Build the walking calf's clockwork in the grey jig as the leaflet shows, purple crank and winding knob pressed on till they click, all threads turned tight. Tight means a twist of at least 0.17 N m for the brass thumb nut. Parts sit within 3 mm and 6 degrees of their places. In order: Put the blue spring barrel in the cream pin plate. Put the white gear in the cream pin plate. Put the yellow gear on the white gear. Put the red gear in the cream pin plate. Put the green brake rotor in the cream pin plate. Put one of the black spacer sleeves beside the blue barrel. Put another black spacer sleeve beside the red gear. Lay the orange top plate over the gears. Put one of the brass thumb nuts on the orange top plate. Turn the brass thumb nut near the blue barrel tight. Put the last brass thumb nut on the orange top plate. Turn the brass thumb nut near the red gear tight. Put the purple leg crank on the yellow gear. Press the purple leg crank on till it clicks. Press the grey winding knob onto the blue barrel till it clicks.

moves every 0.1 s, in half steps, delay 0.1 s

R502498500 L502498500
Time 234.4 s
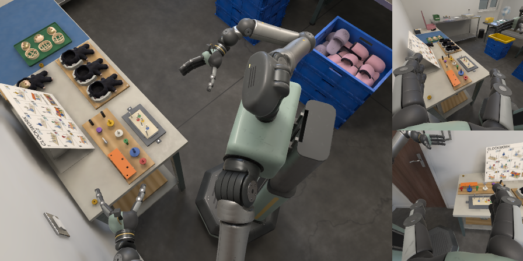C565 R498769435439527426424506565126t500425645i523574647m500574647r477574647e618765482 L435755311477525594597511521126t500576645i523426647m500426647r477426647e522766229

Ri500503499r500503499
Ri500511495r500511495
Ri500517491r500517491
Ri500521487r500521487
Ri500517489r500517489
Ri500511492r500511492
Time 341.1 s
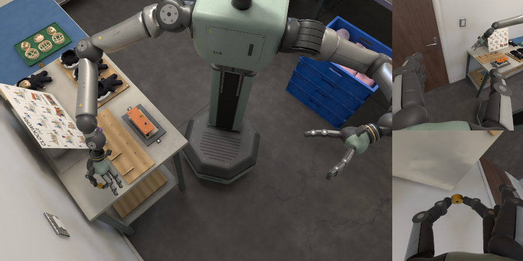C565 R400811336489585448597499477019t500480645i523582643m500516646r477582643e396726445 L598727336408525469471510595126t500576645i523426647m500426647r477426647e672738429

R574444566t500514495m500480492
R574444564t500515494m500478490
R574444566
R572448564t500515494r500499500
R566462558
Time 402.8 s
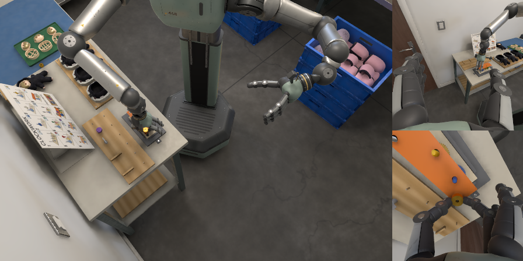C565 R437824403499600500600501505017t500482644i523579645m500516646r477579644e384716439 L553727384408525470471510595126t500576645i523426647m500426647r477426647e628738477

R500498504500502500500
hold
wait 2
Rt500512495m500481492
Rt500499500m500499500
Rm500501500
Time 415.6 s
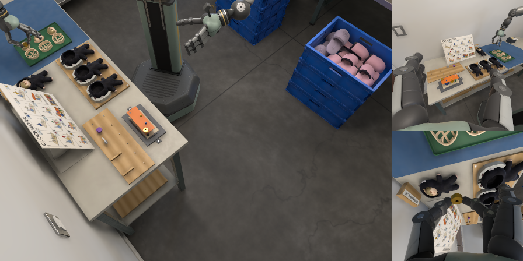C565 R279798512526592473582494557018t500480644i523583643m500515646r477579645e283704597 L486727459408525470472510595126t500576645i523426647m500426647r477426647e562738551

R502498502i500495502r500499500
hold
hold
hold
B501502500
B505507500
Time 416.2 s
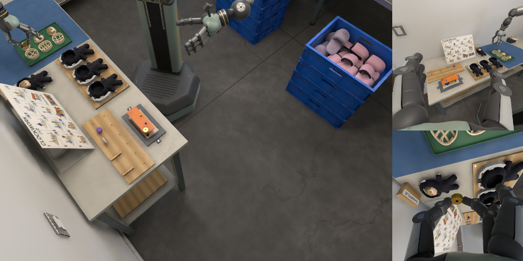C565 R279798512526592473582494557018t500480644i523578645m500515646r477578645e283704597 L487727458408525470472511595126t500576645i523426647m500426647r477426647e563738551

B510516500
B516524500
B521532500
Rt500510497i500499501m500484494r500499500 B526539500
R504498498t500506498m500490497 B530545500
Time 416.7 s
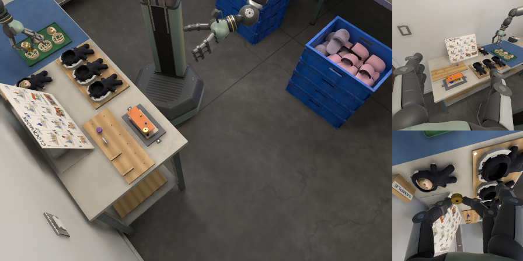C565 R288798502527592472582494557018t500480644i523578645m500515646r477578645e291704589 L496726449408526470472511595126t500576645i523426647m500426647r477426647e570737542

B533549501
Rt500507498 B535552501
B536554500
B537556500
B538558500
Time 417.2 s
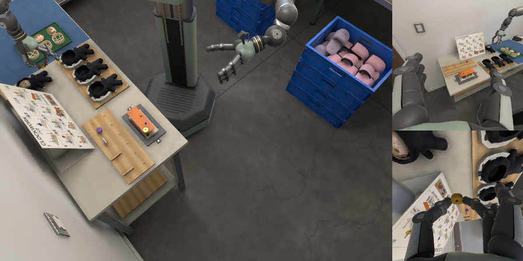C565 R311798476527592473582493557019t500479645i523577645m500516646r477577645e312704565 L519727423408526470471510595126t500576645i523426647m500426647r477426647e592738519

B537557500
B536554500
B533550501
B530545501
B527540500
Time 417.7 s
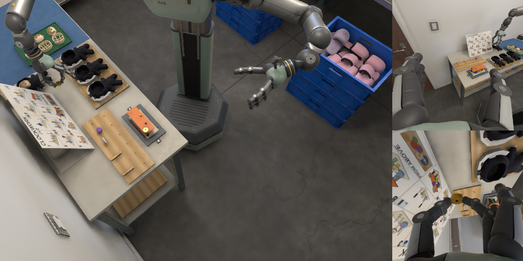C565 R336798450526593473582494557019t500479645i523577645m500516646r477577645e337704538 L544727397408525470471510595126t500576645i523426647m500426647r477426647e617738493

B523533500
B517526500
B512518500
B506510500
hold
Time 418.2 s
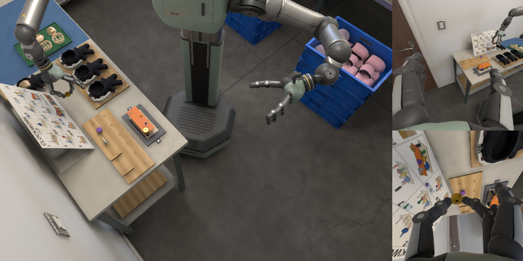C565 R348797437526593473582494557019t500479645i523577645m500516646r477577645e351704523 L556727384408525470471510595126t500576645i523426647m500426647r477426647e631738477

hold
hold
hold
hold
hold
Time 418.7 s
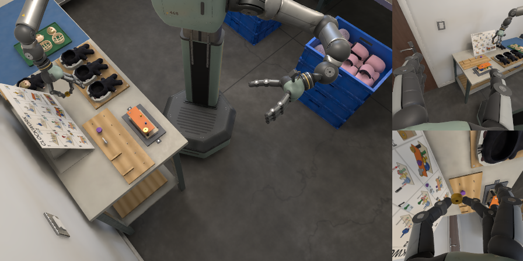C565 R347798437527592473582494557019t500479645i523577645m500516646r477577645e351704523 L555726385408526470471511595126t500576645i523426647m500426647r477426647e631738477

hold
hold
hold
hold
R514500500
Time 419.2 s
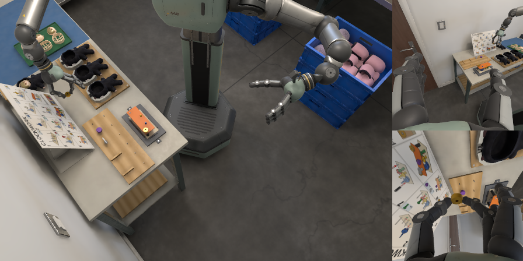C565 R348798437526592473582494557019t500479645i523577645m500516646r477577645e351704523 L555727385408525470471511595126t500576645i523426647m500426647r477426647e631738477

R530504497
R548506494
R564508494
R580510491500498502500
R590512491
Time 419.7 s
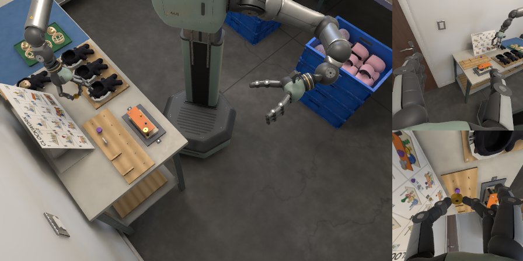C565 R359800436526593473582494557019t500479645i523577645m500516646r477577645e351704523 L555727385408525470471510595126t500576645i523426647m500426647r477426647e631738477

R598514487
R600516487500498500500
R600516489
R600514489500498502500
R600514489
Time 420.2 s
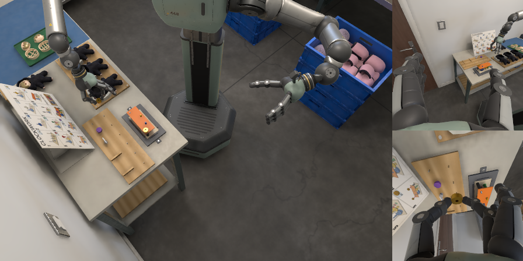C565 R389804432525593474581495559019t500480645i523577645m500516646r477577645e350706515 L555727384408525470471510595126t500576645i523426647m500426647r477426647e631738477

R600514489
R600516489498498500500e502512430
R592520489e504508426
R572532490500498500500e506518432
R546544495m500488495r500501500e508526448
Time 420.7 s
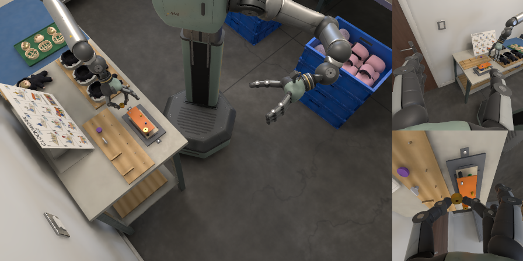C565 R413811429525593474580496560019t500480645i523577645m500516646r477577645e351710498 L556727384408525470471510595126t500576645i523426647m500426647r477426647e631738477

R522544499500500500500m500489496e507522468
R504536502t500509497m500487495e503514484
R498518504t500507498m500490496r500499500
R498506504
hold
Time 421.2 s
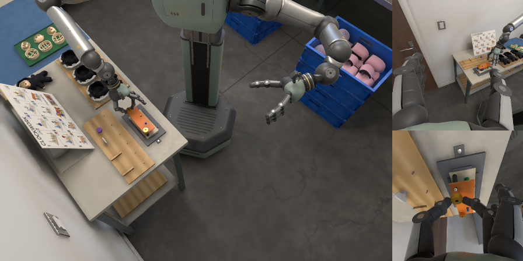C565 R416818428525593474580496560019t500479645i523577645m500516646r477577645e352713493 L555727385408525470471510595126t500576645i523426647m500426647r477426647e631738477

hold
hold
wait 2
R500506502498500500500
R498512502
R498516502
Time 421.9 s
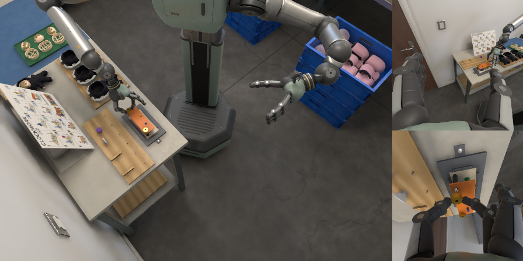C565 R416819428525593473580496560019t500479645i523577645m500516646r477577645e352713493 L556727384408525470471510595126t500576645i523426647m500426647r477426647e631738477

R500514502
hold
R500502502
hold
hold
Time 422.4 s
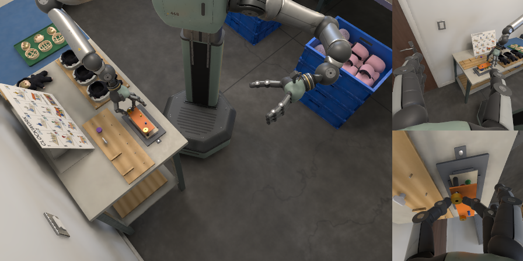C565 R416822428525593473580496560019t500479645i523577645m500516646r477577645e352715493 L556727384408525470471510595126t500576645i523426647m500426647r477426647e631738477

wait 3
R500502502
R500506502t500506498m500492497
Rt500502499m500497499
Rt500499500m500501500
R500500502
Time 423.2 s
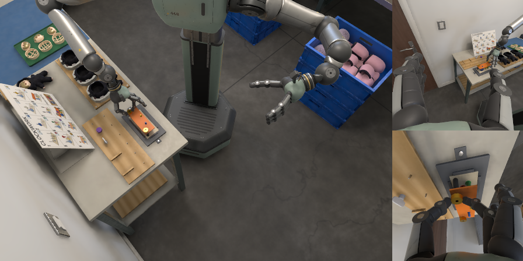C565 R416823428525593473580496560022t500478645i523577645m500517646r477577645e352715492 L556727384408525470471510595126t500576645i523426647m500426647r477426647e631738477

Rt500499500m500501500
Rt500499500m500501500
Rt500497500i500503499m500504500r500503499
Rt500494500i500510495m500506500r500510495
Rt500495500i500514492m500506500r500514493
Rt500498500i500517489r500514492
R500498502504500504500t500499500i500513491m500503500r500513492
R502498500514500514500t500499500i500511492m500503500r500511492
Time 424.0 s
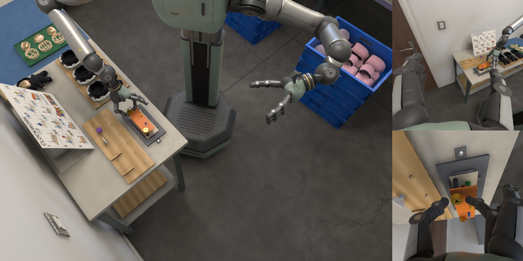C565 R416823428525593473580496560033t500473645i523590638m500524646r477589639e352715492 L556727384408525470471510595126t500576645i523426647m500426647r477426647e631738477

R502498498523498519500i500507494r500509493
R504498496525498521500
R504498498525500523500
R502496498525500523500i500504496
R500496500519476519500i500504496r500501499
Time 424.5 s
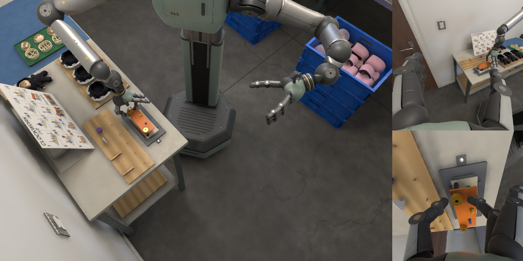C565 R416823428507600493580499560037t500472645i523598633m500527646r477602630e360715469 L556727384408525470471510595126t500576645i523426647m500426647r477426647e631738477

R500498502508434512500i500504496e521486455
R500498502502404504500
R500498502500394500500
R498500502498394500500
R498500502498392500500e502482492
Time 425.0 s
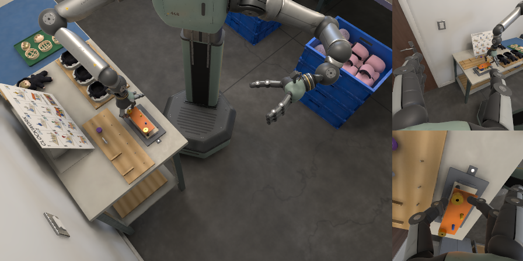C565 R416823428501600500520500598037t500472645i523598633m500527646r477602629e363712463 L556727385408525470471510595126t500576645i523426647m500426647r477426647e631738477

R500498502500394500500i500504496
R502498502500394500500
R500500502498394500500
R498500502498394500500e506484490
R498498502500394500500i500504496
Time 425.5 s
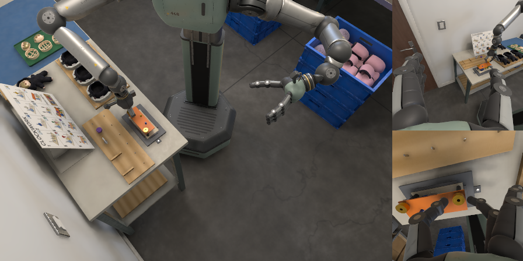C565 R416823428501600500435500576037t500472645i523598633m500527646r477603629e364709461 L556727384408525470471510595126t500576645i523426647m500426647r477426647e631738477

R500498502500394500500e500498498
R500500502500394500500
R498500502498392500500
R498498502498394500500i500504496
R500498504500392500500
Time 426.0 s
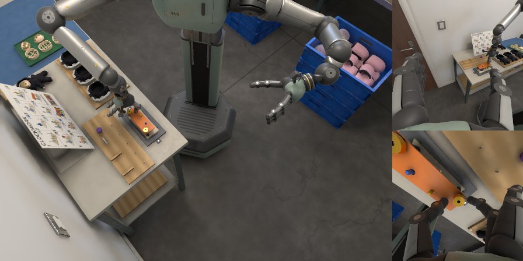C565 R416823428501600500403501476037t500472645i523597634m500527646r477603629e365706459 L556727384408525470471510595126t500576645i523426647m500426647r477426647e631738477

R500498502500418500500
R498498500498460500500
R498500502i500504497
R498500504500500500500
hold
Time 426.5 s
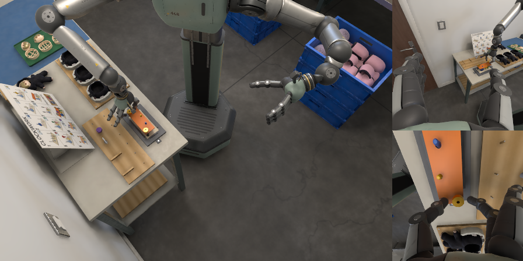C565 R416823428501600500425500433037t500472645i523597634m500527646r477603629e365705458 L556727384408525470471510595126t500576645i523426647m500426647r477426647e631738477

Ri500504496
hold
Ri500504497
Ri500503498
Ri500504497
Ri500501499
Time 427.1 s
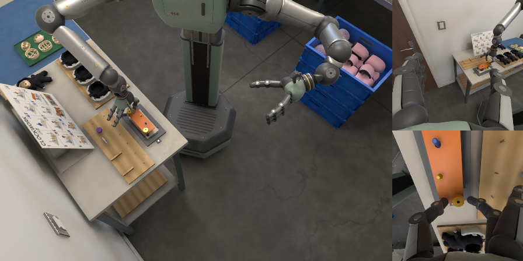C565 R416823428501600500425501434037t500472645i523601630m500527646r477603629e365705458 L556727384408525470471510595126t500576645i523426647m500426647r477426647e631738477

hold
hold
R498500502
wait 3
R496500504t500503500m500497500
R496502504t500503499m500497499
R496502504t500507498i500497502m500490498r500497503
Rt500503500i500500499m500498500r500501500
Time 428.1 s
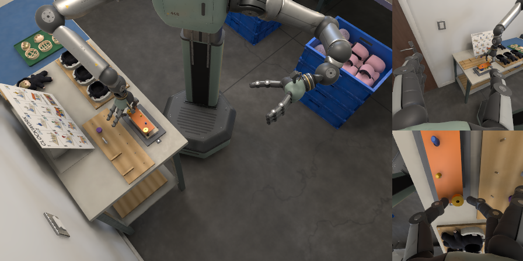C565 R415823428501600500425501434033t500474645i523602630m500524646r477602629e365705458 L556727384408525470471510595126t500576645i523426647m500426647r477426647e631738477

Rt500504501i500501499m500497501
R500498502500502500500t500503501m500498501r500501499
Rt500504500m500496500
R500498502500500500500t500505500m500495500
Rt500502500m500499500
